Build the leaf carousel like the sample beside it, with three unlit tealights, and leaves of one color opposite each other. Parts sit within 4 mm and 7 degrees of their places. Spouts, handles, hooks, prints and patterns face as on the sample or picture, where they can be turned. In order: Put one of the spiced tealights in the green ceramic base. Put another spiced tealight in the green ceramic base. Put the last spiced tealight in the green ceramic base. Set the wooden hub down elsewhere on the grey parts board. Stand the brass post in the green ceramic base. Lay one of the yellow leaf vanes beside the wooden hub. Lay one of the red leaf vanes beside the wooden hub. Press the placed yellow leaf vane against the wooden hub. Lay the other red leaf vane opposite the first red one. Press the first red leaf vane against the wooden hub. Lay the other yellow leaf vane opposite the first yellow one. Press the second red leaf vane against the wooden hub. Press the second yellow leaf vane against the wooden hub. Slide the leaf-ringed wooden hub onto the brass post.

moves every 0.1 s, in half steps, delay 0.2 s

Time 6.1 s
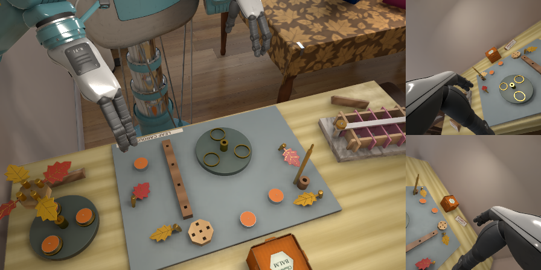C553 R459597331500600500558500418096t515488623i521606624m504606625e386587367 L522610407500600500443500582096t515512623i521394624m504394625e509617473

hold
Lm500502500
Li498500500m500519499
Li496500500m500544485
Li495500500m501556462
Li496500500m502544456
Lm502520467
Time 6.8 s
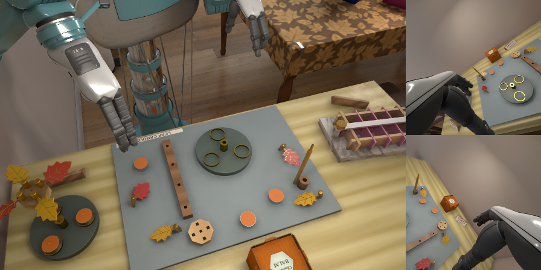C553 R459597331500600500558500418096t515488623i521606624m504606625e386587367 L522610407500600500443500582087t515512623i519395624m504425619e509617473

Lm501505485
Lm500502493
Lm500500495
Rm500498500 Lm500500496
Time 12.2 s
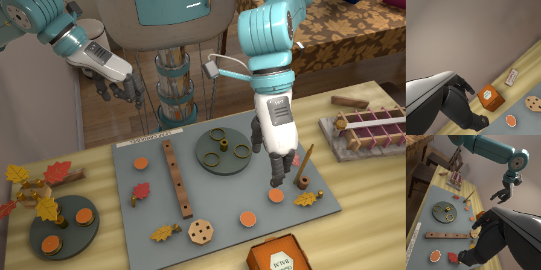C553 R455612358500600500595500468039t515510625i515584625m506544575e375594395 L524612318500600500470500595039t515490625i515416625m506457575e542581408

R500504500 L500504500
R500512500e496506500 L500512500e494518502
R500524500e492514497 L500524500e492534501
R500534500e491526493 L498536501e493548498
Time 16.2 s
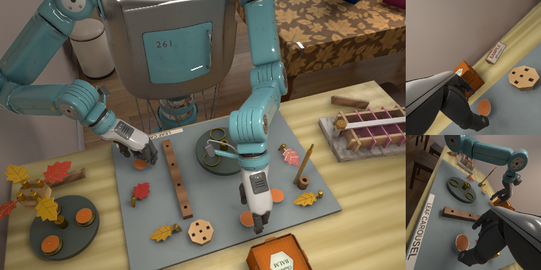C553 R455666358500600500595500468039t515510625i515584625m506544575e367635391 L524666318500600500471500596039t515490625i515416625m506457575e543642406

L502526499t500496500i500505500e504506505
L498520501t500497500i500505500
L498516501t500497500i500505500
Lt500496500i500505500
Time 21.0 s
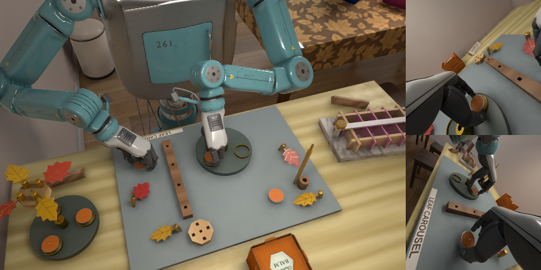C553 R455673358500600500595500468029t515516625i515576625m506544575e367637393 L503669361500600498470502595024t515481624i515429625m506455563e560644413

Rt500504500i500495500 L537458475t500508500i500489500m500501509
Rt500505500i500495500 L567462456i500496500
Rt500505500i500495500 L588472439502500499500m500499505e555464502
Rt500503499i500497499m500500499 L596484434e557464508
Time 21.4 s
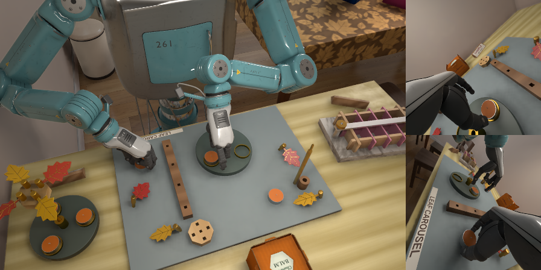C553 R455674358500600500595500468023t515520625i515571625m506544575e367638393 L508663357500600498470502596039t515490624i515415625m506457570e562642412

Rt501507498i501493498m500500497 L599492431502500499500
R500496500t500509498i501491498 L600500432
R503480501m500500497 L593510437
R512464504t500510498i501491498m500500497 L580518447
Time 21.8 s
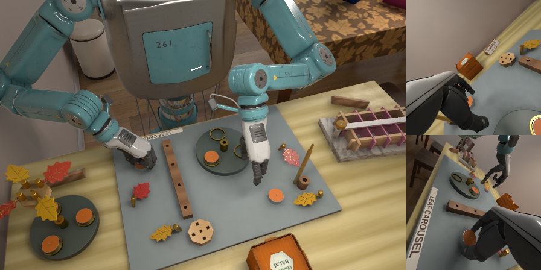C553 R455673358500600500595500468021t515521624i515569625m506544573e367638393 L529659343500600500470500596040t515491624i515416625m506456574e573635413

R540456519i501490498m500500497 L551528465
R569456533t501511498m500500497 L526532483500500500500
R592464541m500500497 L509524494
R604472545m500500497 L502510499
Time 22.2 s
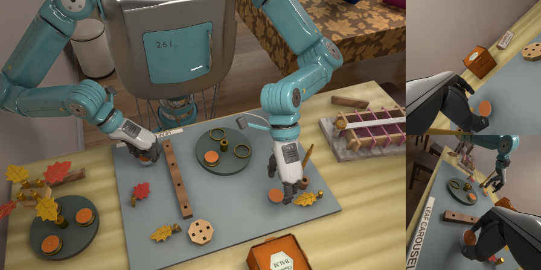C553 R461666361500600500595500468020t515522624i515569625m506544569e370638390 L543664334500600500471500596040t515491624i515416625m506456574e578632415

R608480550m500500497
R608486550
R610492549m500500497
R607498548
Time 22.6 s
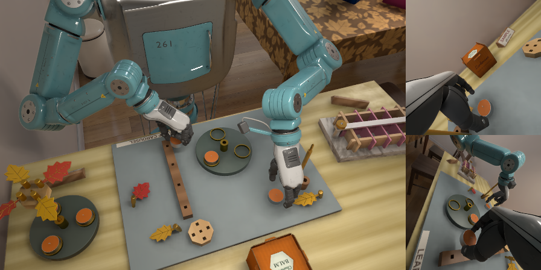C553 R482661370500600500595500468020t515522624i515569625m506544566e393647380 L544666333500600500471500596040t515491624i515416625m506456574e577633416

R597508545
R581518537m500501499
R550528523
R519534510
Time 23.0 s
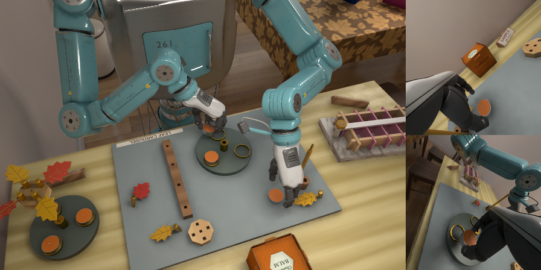C553 R504661380499600500595501468020t515522624i515569625m506544563e418650378 L544666334500600500471500596040t515491624i515416625m506456574e577633416

R503524501
hold
R500502500
hold
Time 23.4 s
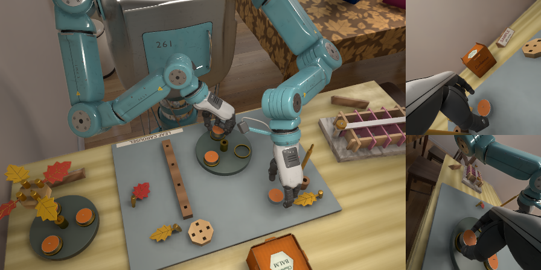C553 R508667382500600500595500468020t515522624i515569625m506545563e422652381 L543666333500600500471500596040t515491624i515416625m506456574e577633416

hold
R498502501501500497500
R496504501502500495500
R496506500
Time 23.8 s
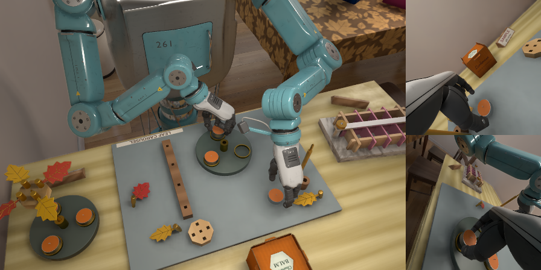C553 R508667382500600500595500468020t515522624i515569625m506545563e422653381 L543666334500600500471500596040t515491624i515416625m506456574e577633416

R497506499
R500508500
R500510500
R500510500
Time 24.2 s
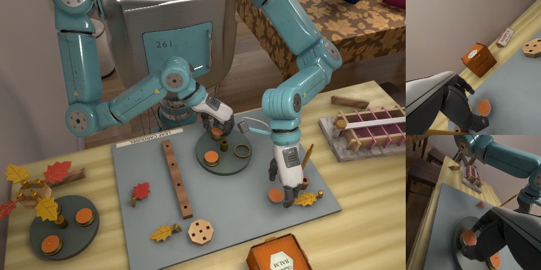C553 R508668382502600501595498468020t515522624i515569625m506545563e420653382 L543666334500600500471500596040t515491624i515416625m506456574e577633416

R500508500
hold
hold
Rt501505499i501495499 L500514500t500495500i500505500
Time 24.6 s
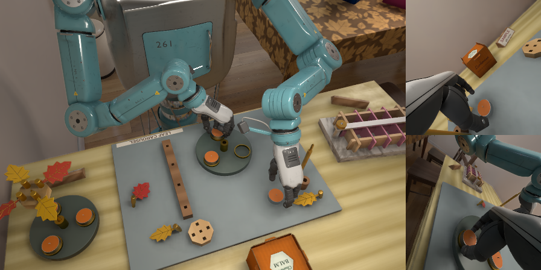C553 R508669382502600501595498468020t515522624i515569625m506545563e419654382 L543666334500600500471500596040t515491624i515416625m506456574e577633416

Rt500499500i500499500 L500526500
Ri500501500 L500530500t500495500i500505500
Rt500499500i500502500 L501526497t500496500i500505500
Rt500498500i500503500 L500520500t500497500i500505500
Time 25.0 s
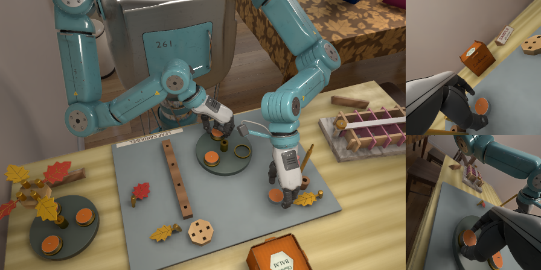C553 R508670382502600501595498468022t515520624i515570625m506545563e419654382 L544669334500600500471500596034t515487624i515420625m506456574e577634417

R498496501t500497500i500503500 L500514500t500497500i500505500
R497478499498500501500t500490500i500511500m500499504 Lt500496500i500505500
R492456490496500501500t500486500i500517500m500498507 Lt500496500i500505500
R471446464491500504500t500483500i500518500m500498508 Lt500496500i500505500
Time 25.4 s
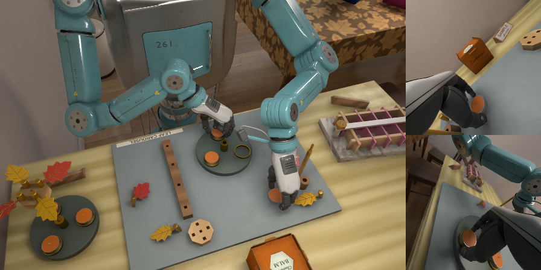C553 R507669382502600501595498468026t515518624i515573625m506545563e419654382 L543673333500600500471500596028t515484624i515425625m506456574e577636418

R450448434485500506500t500488500i500512500m500500506 Lt500496500i500505500
R441462410481500507500t500494500m500501505 L500500500t500496500i500505500
R444474395480500508500 Lt500499500i500502500
R455486387480500508500 Lt501495499i501505499m500500499
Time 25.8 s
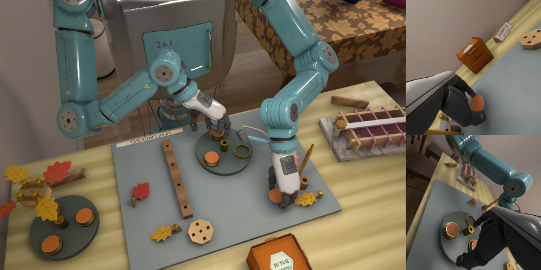C553 R500658372499600493595498468051t515502624i515592626m506543571e417649377 L543673333500600500471500596022t515480624i515430626m506456574e576636418

R466492380480500508500 L500498500t501491499i501509498m500500497
R477498378486500508500 L498478505t501490498i501510497
R489504375489500504500 L493456514t500489498i501511497m500500497e510482494
R505510376 L475446544t500489498m500500497e516484502
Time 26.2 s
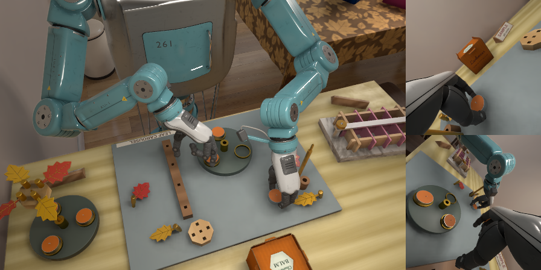C553 R491656348493597479595499468052t515501624i515592626m506544574e408641371 L543673334500600500471500596020t515479624i515431625m506456572e577636418

R514516378 L455448578i501510498m500500497
R525524389 L445460601m500500497
R530534407 L440476610
R524540441 L441498605t501489498m500500497
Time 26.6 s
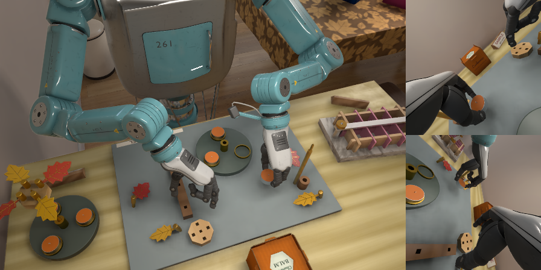C553 R492658322492597476595500468052t515501624i515592626m506544574e410635366 L537662345500600499471501596020t515479624i515432625m506456569e579634419

R514540475 L449514593
R507528495 L466528561e493522516
L485536527m500500497e499514513
L496528506e499508509
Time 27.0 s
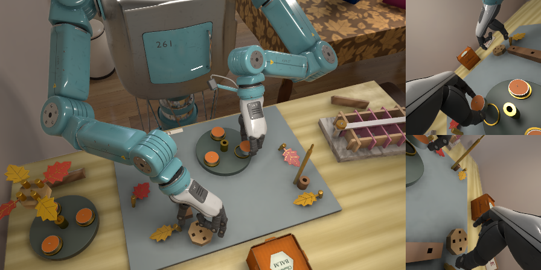C553 R496666311492597476595500468052t515501624i515592626m506544574e417634365 L526662365500600499471501596020t515479624i515432625m506456566e578639423

hold
hold
hold
hold
L503504501497500503500
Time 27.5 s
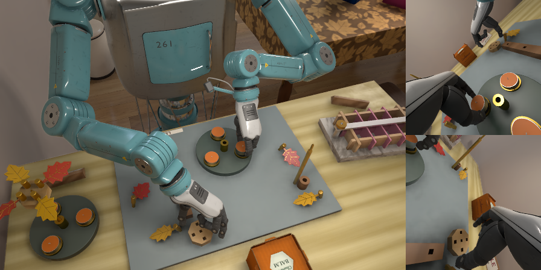C553 R496666311492597475595499468052t515501624i515592626m506544574e417635365 L525666367500600500471500596020t515479624i515432625m507456563e578641425

L503508503495500504500
L503508503495500504500
L502506499
L502506499
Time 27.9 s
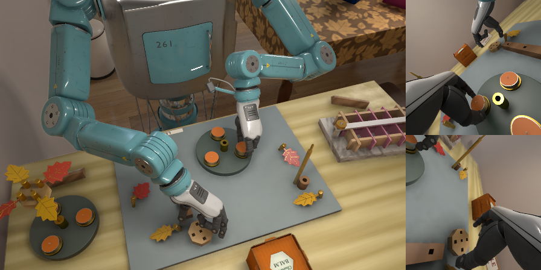C553 R496666311492597475595499468052t515501624i515592626m506544574e417635365 L525668367498600498471501596020t515479624i515432625m507456563e579642427

L500508500
L500508500
L500506500
hold
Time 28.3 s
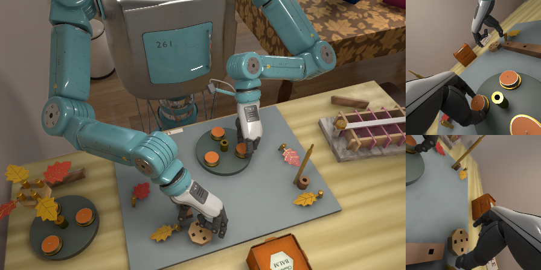C553 R496666311492597475595499468052t515501624i515592626m506544574e417635365 L525669367497600497471502596020t515479624i515432625m507456563e580642428

hold
R500514500t500506500i500496500 Lt501495499i501505499m500499500
R500528500 L500500500t500501500i500501500m500500501
R500532500i500496500 Li500499500m500501500
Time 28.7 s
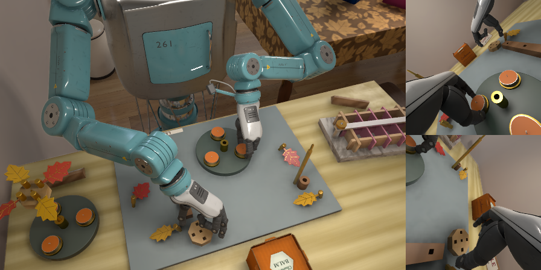C553 R496666311492597475595499468052t515501624i515592626m506544574e417635365 L525669367497600497471502596020t515479624i515432625m507456563e580643429

R500526500t500505500i500496500 Lt500501500i500498500m500501500
R500520500t500505500i500496500 Lt500502500i500497500
R500514500t500505500i500496500 L500496500t500503500i500497500
R500508500t500504500i500496500 L500474500501504502500t500509500i500491500m500500504
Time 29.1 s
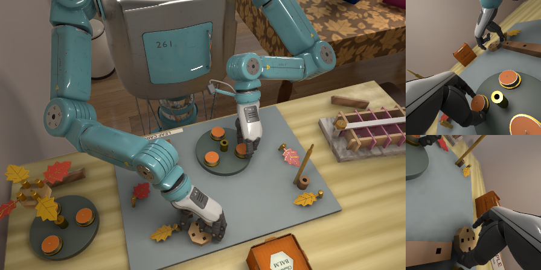C553 R496673311492597475595500468043t515508624i515587626m506544574e417637366 L525669367497600497471502596022t515481624i515430625m507457563e580643428

Rt500504500i500496500 L502444499500512504500t500506500m500500506
Ri500496500 L505412496497524510500t500503500m500500506
Rt500503500i500495500 L510388494499538513500m500500506e542442492
Rt501499500i500495500 L517376489501548519500m500500505e551430497
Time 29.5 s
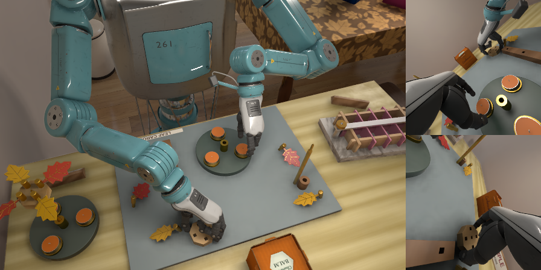C553 R496674311492597475595499468036t515512624i515582626m506544574e417638367 L525661367495600497476501597033t515487624i515421625m507457568e581641427

Rt501503500i500497500 L524372484503556523500m500500504
Rt501510499i501492499m500500498 L535374475503558523500
Rt501517498i502487498m500500497 L545378467505560524500
Ri501486498 L558392456509558522500
